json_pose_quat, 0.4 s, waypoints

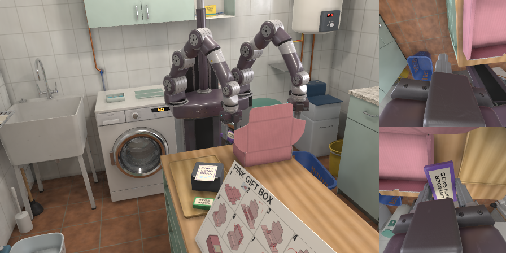R 391 3 130, 1 -1 -100, 24 -97 1, 56. L 385 348 137, -1 0 -100, -35 -94 0, 0. Base. Camera 1631 -451 746, -90 19 -39, 23 97 -6
{"right": {"position": [0.391, 0.003, 0.130], "rotation": [0.004, 0.992, 0.123, 0.003], "gripper": 0.056}, "left": {"position": [0.385, 0.348, 0.137], "rotation": [0.000, 0.984, -0.176, -0.005], "gripper": 0.000}, "base": [0.000, 0.000, 0.000]}

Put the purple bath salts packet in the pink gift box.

{"right": {"position": [0.406, 0.093, 0.128], "rotation": [-0.002, 1.000, -0.006, 0.001], "gripper": 0.053}, "left": {"position": [0.385, 0.348, 0.136]}}
